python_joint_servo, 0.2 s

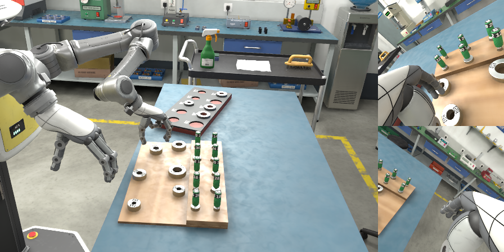R joints 51 94 -16 115 -91 87 -142, 495 -355 261, 0 0 -100, 100 0 0, 104, tips 9 -10 133, 25 112 135, 7 113 135, -11 113 131. L joints 94 53 -95 141 60 -100 141, 531 132 64, 3 2 -100, -84 -54 -4, 65, tips 12 -10 134, 26 -91 136, 7 -91 135, -11 -43 71. Torso joints 590. Base. Camera 795 -953 694, -12 88 -46, 99 15 3
right.servo_j([0.893, 1.634, -0.272, 2.005, -1.587, 1.518, -2.471])
right.gripper.move(0.104)
right.move_thumb(0.009, -0.010, 0.133)
right.move_index(0.025, 0.112, 0.135)
right.move_middle(0.007, 0.113, 0.135)
right.move_ring(-0.011, 0.113, 0.131)
left.servo_j([1.640, 0.922, -1.654, 2.453, 1.048, -1.739, 2.458])
left.gripper.move(0.065)
left.move_thumb(0.012, -0.010, 0.134)
left.move_index(0.026, -0.091, 0.136)
left.move_middle(0.007, -0.091, 0.135)
left.move_ring(-0.011, -0.043, 0.071)
torso.move(0.590)
base.move(0.000, 0.000, 0.000)

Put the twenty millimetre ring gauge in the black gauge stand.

left.servo_j([1.639, 0.928, -1.654, 2.455, 1.046, -1.737, 2.455])
left.move_middle(0.007, -0.092, 0.135)
left.move_ring(-0.011, -0.043, 0.072)
